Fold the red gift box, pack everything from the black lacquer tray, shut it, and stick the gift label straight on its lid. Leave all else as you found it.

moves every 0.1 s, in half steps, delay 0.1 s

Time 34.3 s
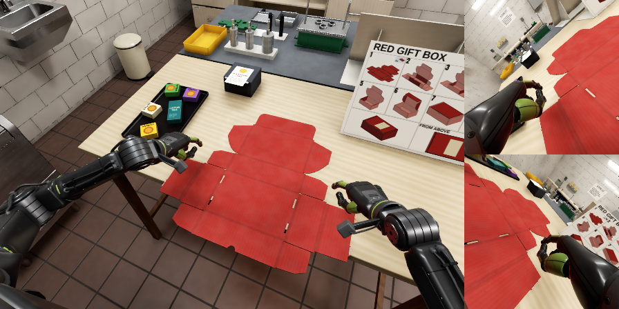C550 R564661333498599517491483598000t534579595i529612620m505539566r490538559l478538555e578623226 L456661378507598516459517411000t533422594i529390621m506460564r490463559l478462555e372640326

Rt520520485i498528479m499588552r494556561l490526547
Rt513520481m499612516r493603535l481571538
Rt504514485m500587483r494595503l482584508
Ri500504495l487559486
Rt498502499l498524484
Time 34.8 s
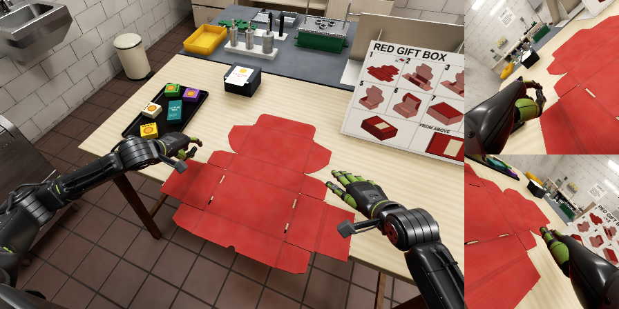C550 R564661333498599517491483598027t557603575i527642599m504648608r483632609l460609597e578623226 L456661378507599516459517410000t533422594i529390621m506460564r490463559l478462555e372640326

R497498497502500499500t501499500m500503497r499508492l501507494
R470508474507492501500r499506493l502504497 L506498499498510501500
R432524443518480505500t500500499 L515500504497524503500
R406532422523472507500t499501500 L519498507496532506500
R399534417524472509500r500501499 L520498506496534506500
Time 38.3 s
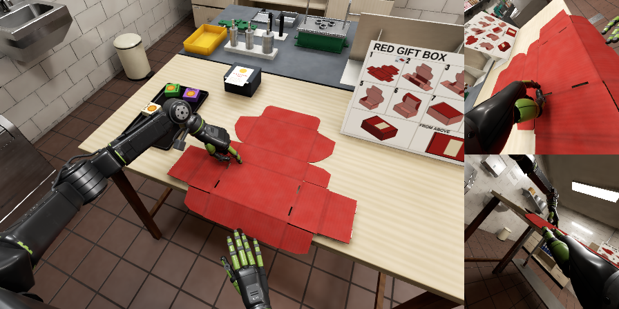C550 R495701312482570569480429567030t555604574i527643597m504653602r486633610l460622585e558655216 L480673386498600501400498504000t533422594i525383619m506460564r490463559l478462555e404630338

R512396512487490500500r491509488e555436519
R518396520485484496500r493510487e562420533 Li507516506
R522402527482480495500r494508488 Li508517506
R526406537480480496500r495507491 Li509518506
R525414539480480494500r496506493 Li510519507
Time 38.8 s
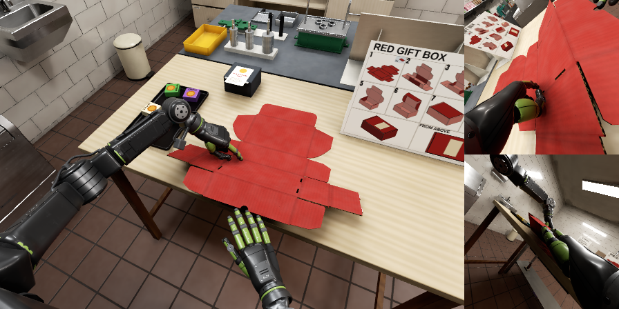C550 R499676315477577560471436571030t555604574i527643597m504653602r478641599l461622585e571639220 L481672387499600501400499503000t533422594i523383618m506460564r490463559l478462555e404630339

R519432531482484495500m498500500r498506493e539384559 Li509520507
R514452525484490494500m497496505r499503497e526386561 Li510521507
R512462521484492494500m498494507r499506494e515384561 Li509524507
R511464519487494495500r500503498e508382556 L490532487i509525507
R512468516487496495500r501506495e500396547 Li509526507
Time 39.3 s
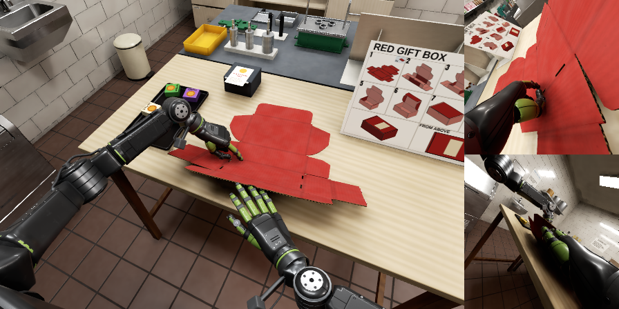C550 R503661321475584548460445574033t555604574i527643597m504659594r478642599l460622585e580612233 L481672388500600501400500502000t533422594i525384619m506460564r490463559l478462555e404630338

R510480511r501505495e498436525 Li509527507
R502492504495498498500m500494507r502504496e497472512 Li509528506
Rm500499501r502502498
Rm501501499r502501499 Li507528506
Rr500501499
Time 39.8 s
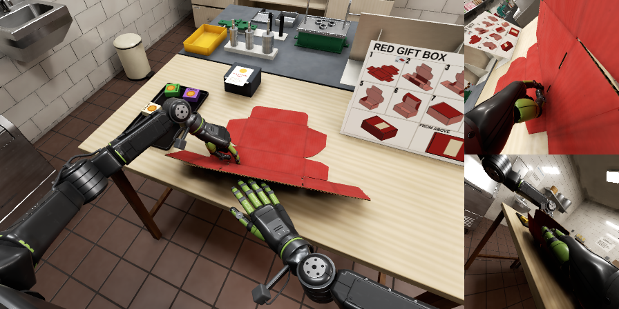C550 R505658323476586545458449575029t555604574i527643597m504651604r483645597l460622585e580599239 L481672387499600500400499503000t533422594i533393622m506460564r490463559l478462555e404631338

Li502521504
R495506494500500500500 Li501520503
R485546476506500504500e502546490 Li501519503
R476588458512500508500e497588484 Li501518503
R474610455512496508500r498501499e491606476 Li501517504
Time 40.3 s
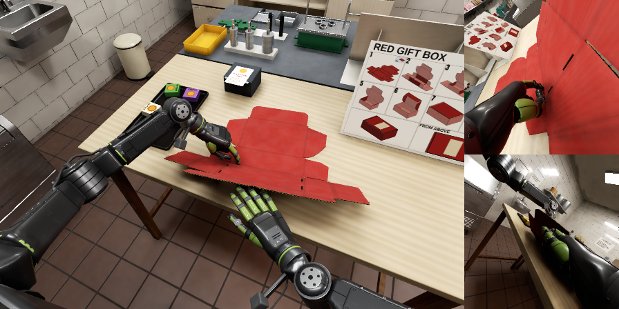C550 R503665319474584547459446574029t555604574i527643597m505653602r483645597l460622585e580603238 L481672387499600500400499503000t533422594i533395622m506460564r490463559l478462555e404630338

R478604453509492505500 Li500516504
R478570429503488503500 Li500515504
R479534404500486500500r500500501 Li500514503
R486506398499482498500e509488439 Li499514503
R495492414497482497500r501499501 Li501514503
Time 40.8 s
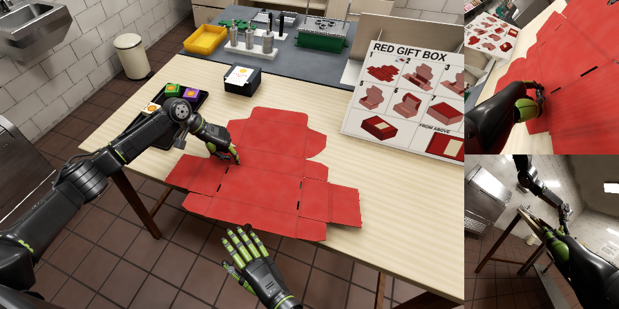C550 R497684300467581548454441567029t555604574i527643597m505653602r482646596l460622585e578622227 L481672387499600500400499504000t533422594i532394622m506460564r490463559l478462555e404630338

R510478451495484494500 Li500513503
R520468482493488494500
R524462500493488494500 Li500512503
R523462502493488494500 Li500511503
R523462502493490494500 Li499511503
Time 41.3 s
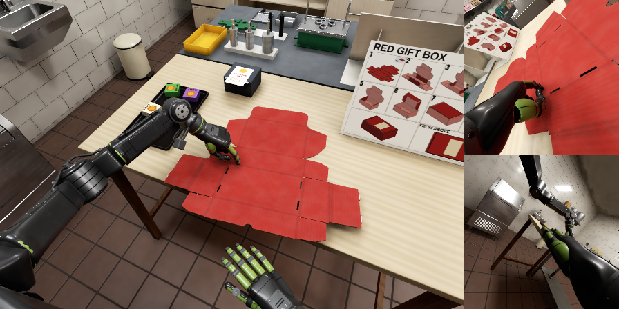C550 R501677291465585540443447563029t555604574i527643597m505653602r482645597l460622585e581613214 L481672387499600500400499504000t533422594i531393622m506460564r490463559l478462555e404630338

R520468500493492494500 Li499510503
R515476500496494495500 Li499510503
R512482501497494497500 Li499510503
R510484502497494497500e501462513 Li499509503
R512484501497496497500e498468505
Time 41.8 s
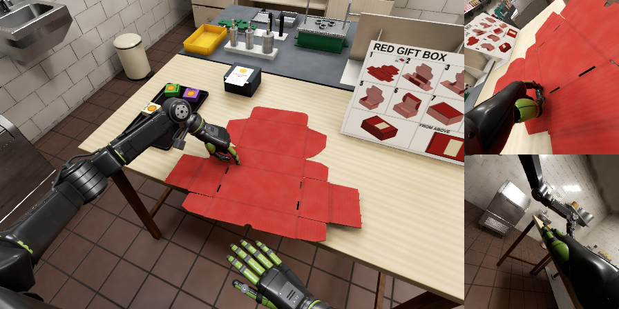C550 R506670290466587535437452561029t555604574i527643597m505653602r482645597l460622585e582601215 L481672386499600500400499505000t533422594i530392622m506460564r490463559l478462555e404630338

R511482499497496497500e499474498 Li499509502
R509482500497494497500e499482494
R511484499495494498500e499486489 Li499509502
R512484501495496498500e499492487
R512484501497496497500e499496483
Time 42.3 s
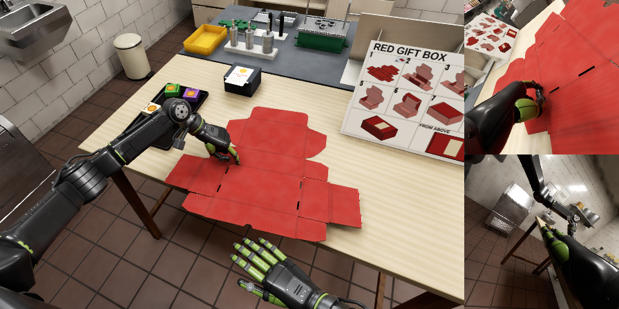C550 R509666290467589531433455559029t555604574i527643597m505653602r482645597l460622585e582594214 L481672386499600500400499505000t533422594i529392621m506460564r490463559l478462555e404630338

R512484501497496497500e499498483 Li499509503
R512484501496496495500e499494487
R513484500496496495500e498490490
R537478509493498494500e497484484 Li499509503
R570468523490500493500e495486480 L492526497i499508503
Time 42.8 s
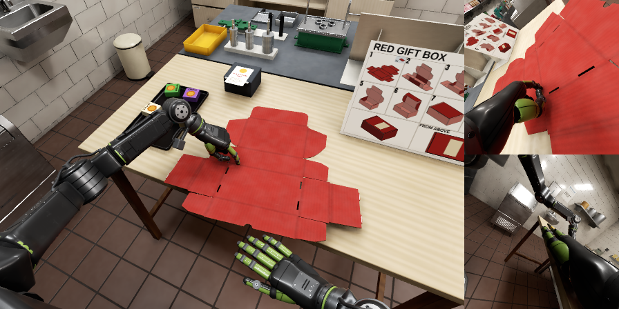C550 R513662290469591527430459558029t555604574i527643597m505653602r483645597l460622585e581593210 L480672386499600500400499505000t533422594i529391622m506460564r490463559l478462555e404630338

R594472540490508492500e498498481 L493500490502496508500
R604486553492516493500e501514493 L495464480501490502500
R608496556493520494500e504520503 L502442462502482495500i501507502
R607496554494522496500e504518514 L508440441503476488500i501497499
R603496551496522495500e504508527 L511460420504472485500i501492497
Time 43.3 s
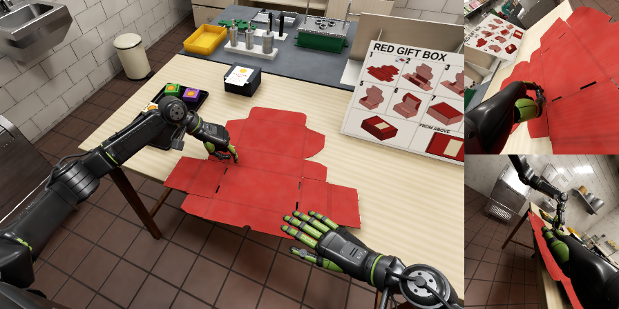C550 R540657302476595523435467569029t555604574i527643597m505653602r483645597l460622585e581594207 L481665381501600501400502496000t533422594i528399624m506460564r490463559l478462555e398631338

R604496553495520494500e504496538 L516474411503470483500
R604498558495520494500e504492547 L519480407502470481500i500495498
R603502560495522494500 L517484408502468481500
R592508565497522495500 L515500414503468483500
R576518568498520496500 L514520421501470484500
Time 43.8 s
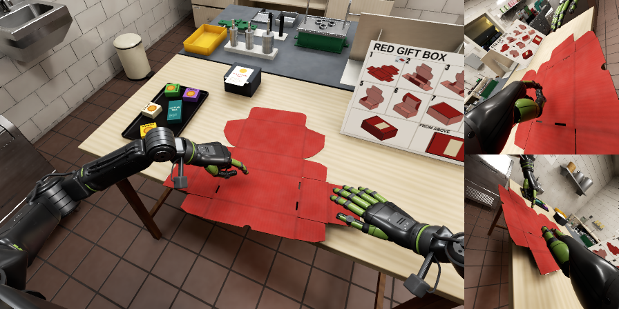C550 R569657318485596522449474582029t555604574i527643597m505653602r483645597l460622585e582594218 L486659358516598507407517467000t533422594i529391621m506460564r490463559l478462555e385639332

R555532576502516499500 L510542436502474486500
R537546584506512499500 L507558448504476489500e493556452
R523556588509512500500 L501564464503484492500e492544455
R516560592510512502500 L496560478503494497500e488532464
R512560587508512503500 L493552485e488520475
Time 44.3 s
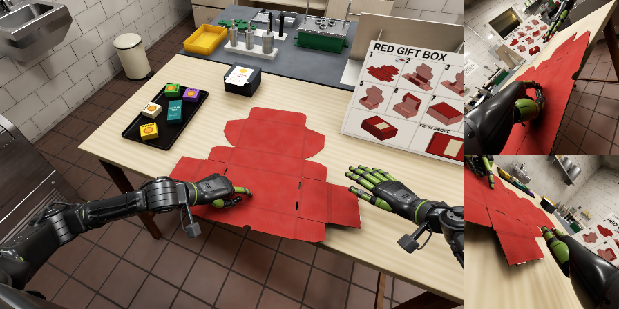C550 R583668340487596527460470587029t555604574i527643597m505653602r483645597l460622585e580602239 L488673345523596514418527449000t533422594i529390621m506460564r490463559l478462555e383652320

R508556580507510501500 L495542494
R506544565507508501500 L495532498
R502526537 L495524498
Li500503501
Li500507503
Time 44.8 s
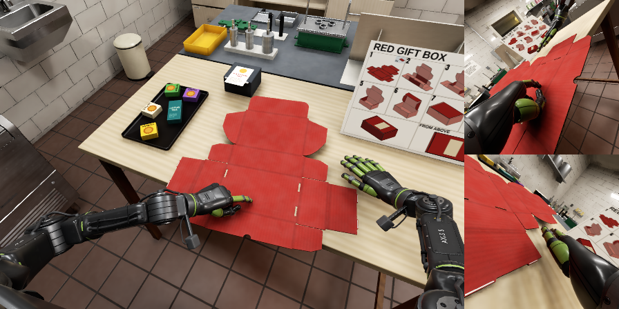C550 R585679357487594532466465588029t555604574i527643597m505653602r483645597l460622585e568617260 L488679343526595516419531450000t533422594i529384619m506460564r490463559l478462555e380656316

Li500508504
Li500509504
Li500509504
Li501508504
R500500500 L497514499i501508504
Li500510504
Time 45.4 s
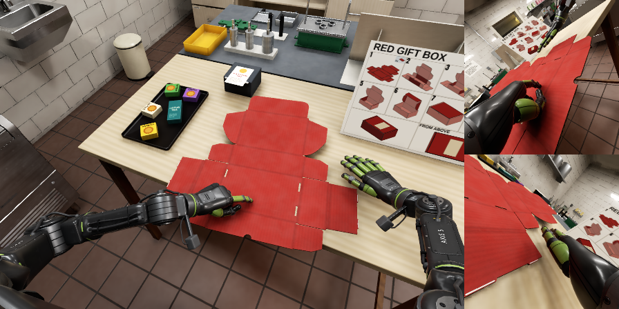C550 R585679357487594532466465588029t555604574i527643597m505653602r483645597l460622585e568617261 L488679344527595516419531450000t533422594i529385619m506460564r490463559l478462555e380656315

Li500510504
Li500511505
R497496499 Li500513505
R480480496497498499500 Li500515505
R456460490497494497500
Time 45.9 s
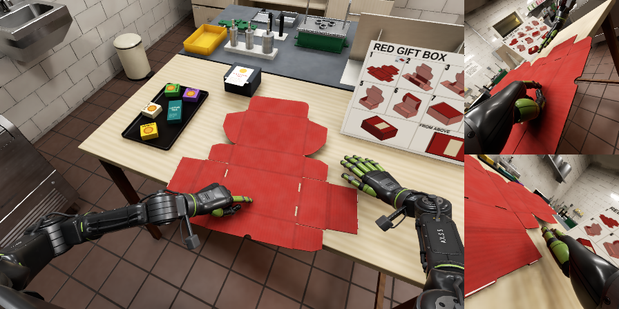C550 R585679357487594532466466588029t555604574i527643597m505653602r483645597l460622585e568617261 L488679344527595516419532450000t533422594i529386620m506460564r490463559l478462555e380656315

R442464470 Li499515504
R438488443499502498500 Li499513504
R438506428498506501500 Li499515505
R437512426498504501500 Li499515505
R442516432498504501500 Li499516505
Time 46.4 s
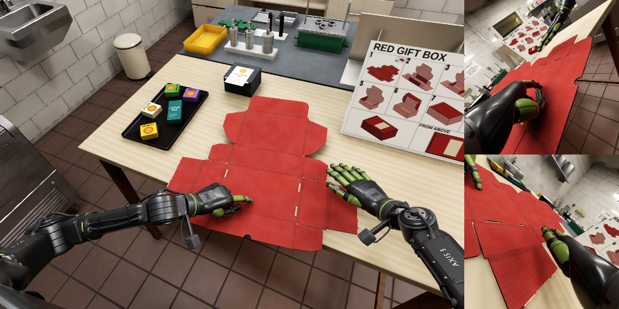C550 R569676344489595530467468589029t555604574i527643597m505653602r483645597l460622585e578606244 L488679344527595516419532450000t533422594i529387620m506460564r490463559l478462555e380656315

R448520440498504501500
R464530461 Li499517505
R483540483500500500500 Li499517505
R497540497 L495514498i499518505
R498532501 L495510498
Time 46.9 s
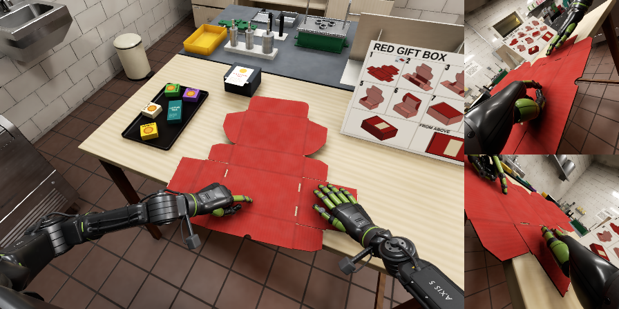C550 R561684333490595530469469590029t555604574i527643597m505653602r483645597l460622585e580606235 L488679344527595516419532450000t533422594i529388620m506460564r490463559l478462555e380656315

R495518494500502500500 L491508495i499518505
R489508481498504501500 L487510491i499518505
R482506466497508499500r500499502 L482512486
R476504454497510499500i500498502m500497504 L476512482
R472502449497512499500i500498503 L474512481
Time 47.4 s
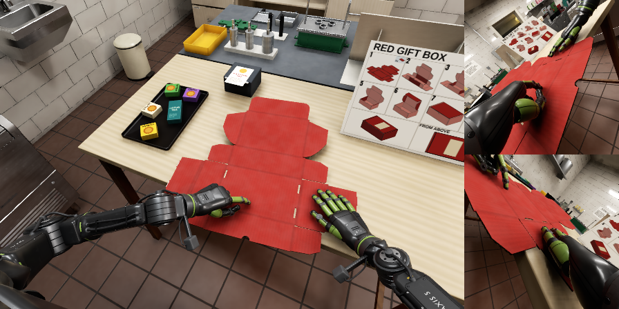C550 R558687329491595531473468591032t555604574i527645595m504656599r482647596l460622585e580609232 L487678342526595516419531450000t533422594i529391621m506460564r490463559l478462555e379656315

R472502449497512499500m500496505r500499501 L476512481
R473504451497512499500m500496505r500498501 L476512481496500506500
R473504451497512499500m500496505 L476514482i498516504
R475504456496510500500m500495505r500498502 L477512484
R481504465496508502500m500496505r500499500 L481512487i498515504
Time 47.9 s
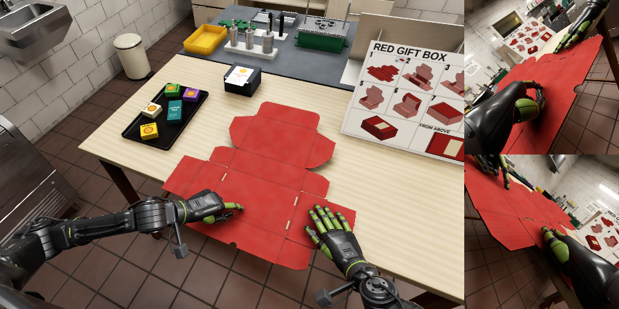C550 R551687317495595532483468593031t555604574i527644596m504655601r483645598l460622585e582606223 L482678338526595516419531450000t533422594i530391622m506460564r490463559l478462555e374655313

R489506476
Rm500496505r499500499 L492512497i497515504
Rr499500498
R498506496m500495505r499500498
Ri499499501r499501497
Rm500495504r499502496
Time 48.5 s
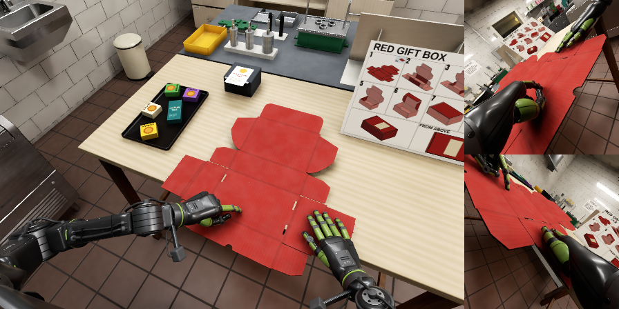C550 R550687313495595532486467593030t555604574i527644597m504654601r482644599l460622585e582606220 L481678336526595516419531450000t533422594i529391622m506460564r490463559l478462555e373655312

Rr499502495e499510494 Li498514504
Ri500498502r499503494e498520486
Rm500496505r499504493e497522484
Rm500497504r500500501e496524482
Rm500496505r501498504e495524485
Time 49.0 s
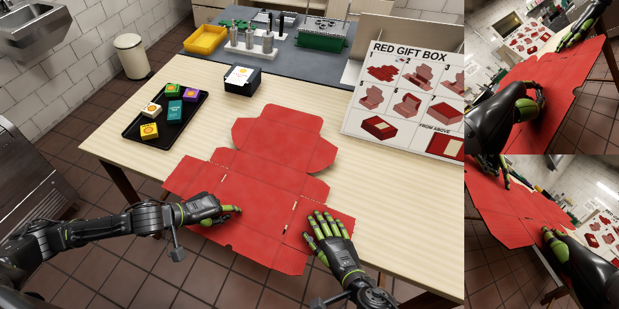C550 R550687313495595532486468594030t555604574i526644596m504654600r481647593l460622585e581609217 L481678336526595516419530450000t533422594i529391622m506460564r490463559l478462555e373655312

Rm500494506e495524485
Ri500497503m500494507r501498503e496520486
R501504497497502499500m500494507e494522487
Rm500494507r500499501e493524485 Li498514504
R500506496e492526484
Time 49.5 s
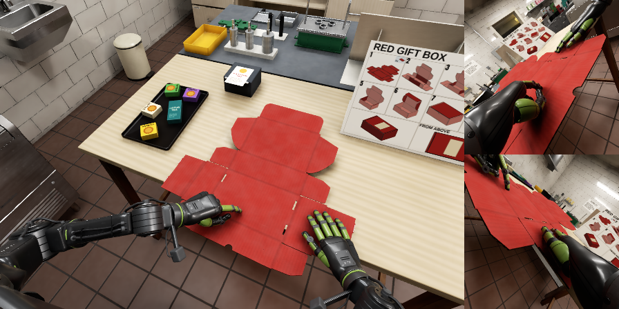C550 R550687313495595532486468594030t555604574i527643597m505654601r482646597l460622585e580615213 L481678336526595516419530450000t533422594i529391622m506460564r490463559l478462555e373655312

Ri500497503m499494507e491526486
Re491526486
Ri499497503e490528487
Ri499498502m499494506e489528485
Re486532484
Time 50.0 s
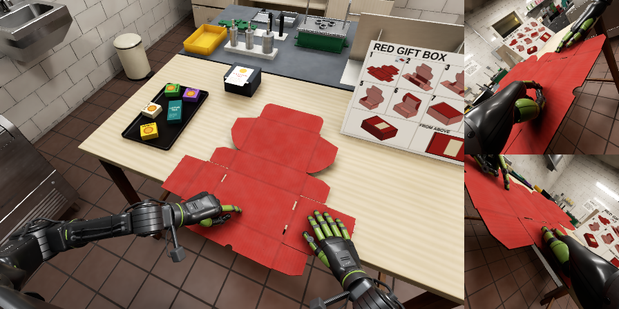C550 R549687313495595532485467593030t555604574i527643597m505654602r482645597l460622585e578622208 L481678336526595516419530450000t533422594i529390621m506460564r490463559l478462555e373656312

R503508497i500498502e483536483 Li498513504
R503508497496502500500i500498503e481540482
Re479542483
R502508495i499498503m498493507e475546483
Re468552484 L494512501
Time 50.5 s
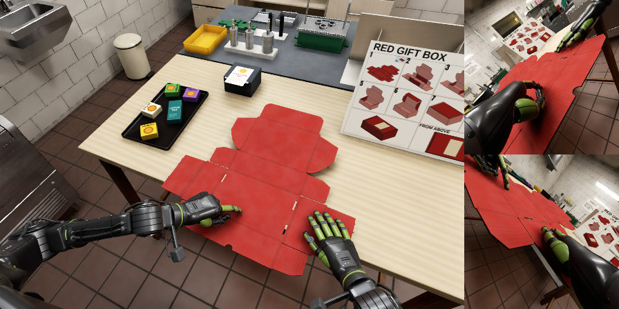C550 R549687313495594532485467593030t555604574i527643597m505654601r482645597l460622585e573632204 L481678336526595516419530450000t533422594i529390621m506460564r490463559l478462555e373655312

R502508495e472544487
Rm498493507
R503508497
Ri498497503m498493508
hold
R503504497 L494510501
R504480498 L495492503
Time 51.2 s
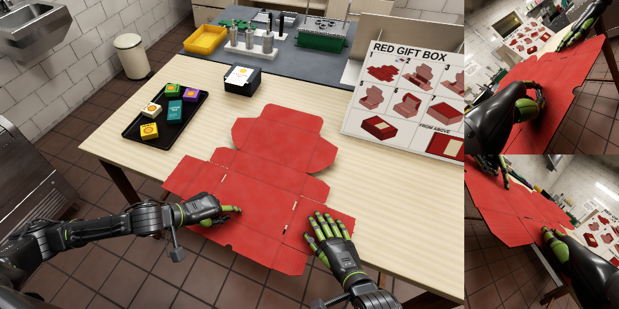C550 R549687313495594533485467593030t555604574i527643597m505654601r482645597l460622585e568639201 L481678336526595516419530450000t533422594i529390621m506460564r490463559l478462555e373656312

R508454503m497493508 L499470507i498514503
R530452521500502500500i500501500m498495505 L515470524498502505500i498512502
R554468541503498501500i501502498m501503496 L533484538499506503500i500499499
R575484553504496503500i501502498m502504495 L536504540501508502500i501489498
R585488560505496502500i501502497m502506493 L529518535500506500500i502487497
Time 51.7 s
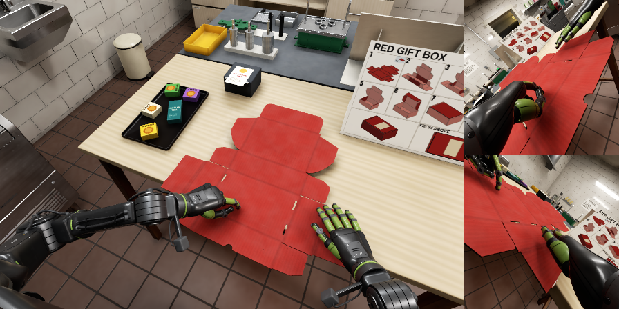C550 R556679317495595532485468593026t555604574i526643598m502647609r482645597l460622585e572635205 L484674340524596514417527451000t533422594i527403624m506460564r490463559l478462555e378654317

R584492558506496499500i501503497 L516530519
R580496558506496499500 L503536503
R564504561504494500500m500501499 L496528495
R547514568504492500500i500501498 L494522496499500503500
R533526575504490500500i500500499 Li501504502
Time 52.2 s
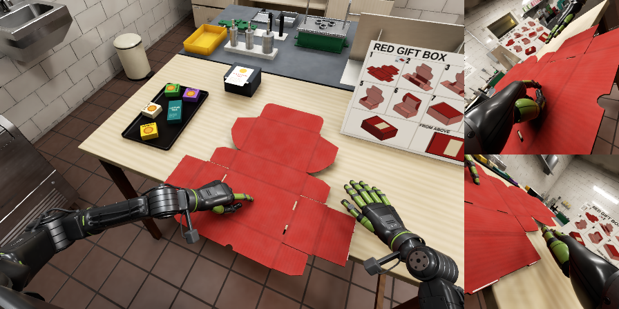C550 R577677334492593536481463591030t555604574i527644597m504653602r482645597l460622585e571639222 L488679345526595514417530453000t533422594i528385619m506460564r490463559l478462555e380655317

R522532576504490500500i500499500
R515532570503492501500 Li501506503
R512530563502494499500 Li501507503
R508524549502494499500 Li501508503
R503512525 Li501509504
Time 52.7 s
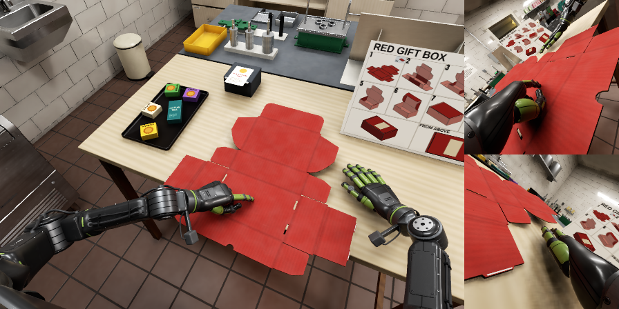C550 R584684354488591539473460587029t555604574i527643597m504653602r482645597l460622585e562641250 L488679345527595514417531454000t533422594i529383618m506460564r490463559l478462555e380655317

R503502505 Lt499500500i500512505
R503500496 Li500513505
Li500512504
Li500513505
R498498501
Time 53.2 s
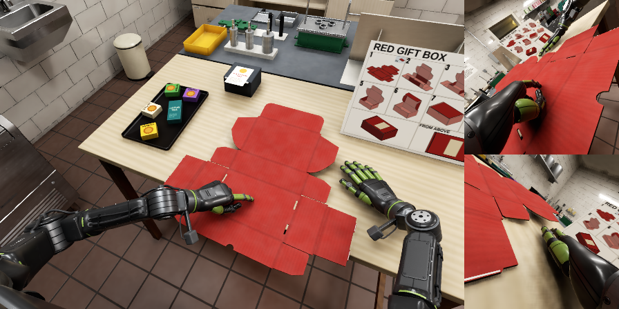C550 R584686357487591539472459587029t555604574i527643597m504653602r482645597l460622585e560640257 L489679345527595514417531454000t532422594i529385619m506460564r490463559l478462555e380655317

R488504512 Li500515506
R474510530 Li500515505
R464508537497498499500 Li500516505
R461500534i500499501
R458496528495500498500 Li499517505
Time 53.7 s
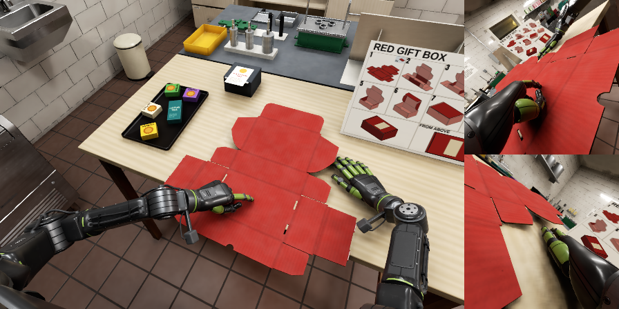C550 R579687363487591538472460587030t555604574i527643596m504654601r482645597l460622585e557639262 L489679345528595515417531454000t532422594i529386620m506460564r490463559l478462555e380655317

R456490525494500496500m500499502
R453484526i500499502 Li499517505
R449478533 Li499518506
R461482525500500500500
R483488510i500501499 Li499519506
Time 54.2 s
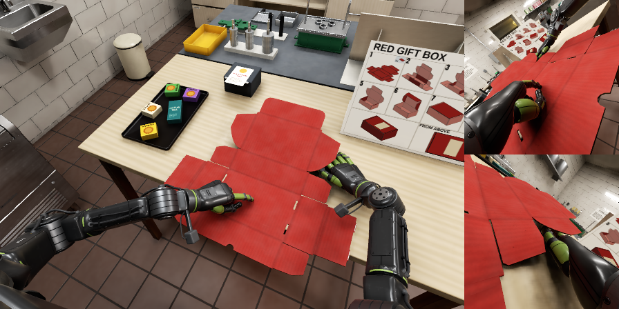C550 R567684371488593536471463588029t555604574i526642598m504653602r482645597l460622585e554640264 L489679345528595515417531454000t532422594i529387620m506460564r490463559l478462555e380655317

Rm500500499 Li499520506
Ri501502498
hold
Li499520505
Ri500501499
Ri499500500 Li498521505
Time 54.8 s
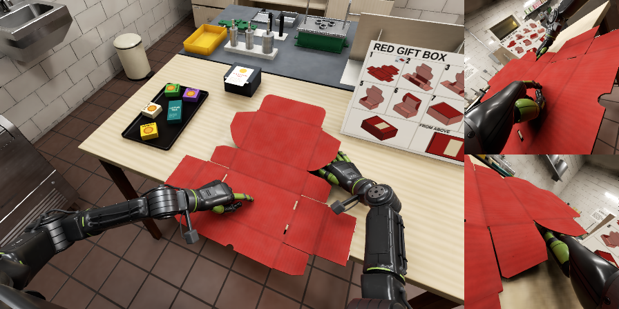C550 R566684372488593536471463588030t555604574i527644596m504653602r482645597l460622585e554640265 L489679346528595515417532454000t532422594i529388621m506460564r490463559l478462555e380655317

R499496498
Ri500499501 Li498521505
hold
Li499522505
R497484497503494501500i500501499
R490450493506480504500
R487424486508468503500i500500499 Li498522505
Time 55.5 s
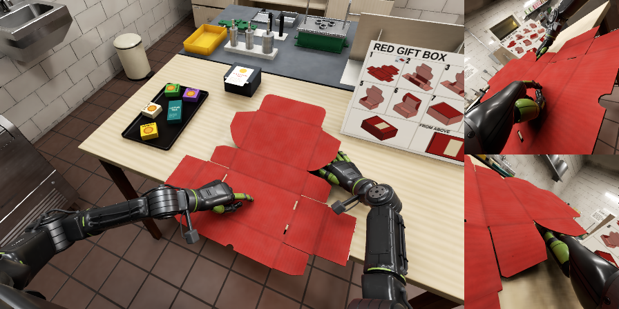C550 R566683371487593536470462587030t555604574i527644596m504653602r482645597l460622585e554639265 L489679346528595515417532454000t532422594i529389621m506460564r490463559l478462555e380655317

R484416474508462503500i500499501
R480424463504460505500t499501500
R480434456502460504500 Li498521505
R479446455500460500500e516468501
R476458454497462499500t503500499
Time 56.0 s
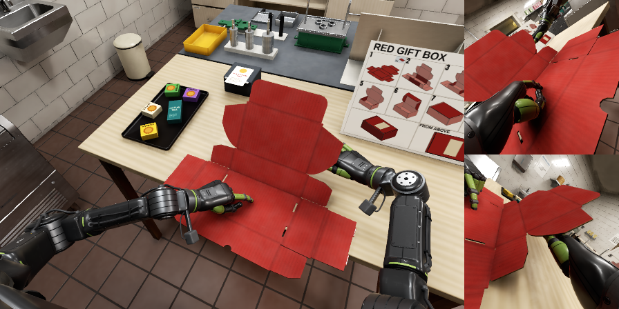C550 R561664364473590534444457571029t553604575i527644597m504653602r482645597l460622585e559633265 L489678345528595515417532454000t532422594i530391621m506460564r490463559l478462555e380655317

R474466448497462497500t502500498 Li497520505
R467476438493464494500
R464486426490470489500t507498498 Li497519505
R459498417490474483500
R459508411488480479500t501500500e532516430 Li496519505
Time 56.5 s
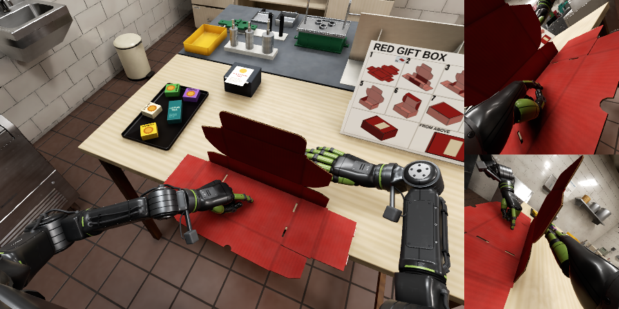C550 R554657348470593520422464551028t553605574i527644597m504653602r482645597l460622585e563631260 L489678345529595515417532454000t532422594i530391622m506460564r490463559l478462555e380655317

R461522412485490478500t503499500e532512426
R476522438490500483500 Li497519505
R509500505501506502500
R538476557510510517500t504498500 Li498519505
R547468582514512525500t502498501 Li498518504
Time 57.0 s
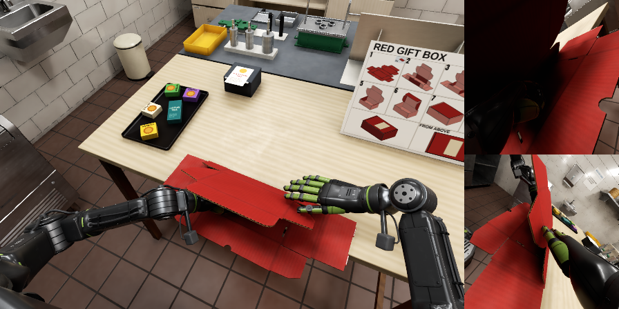C550 R548661331482598511415479548029t556604573i527644597m504653602r482645597l460622585e569634246 L489678345528595515417532454000t532422594i528391622m506460564r490463559l478462555e380655317

R545476578513516523500
R542496571512524516500
R539512561509530509500t498500501 Li497517504
R535522556507532506500t497501501
R530526550506532504500
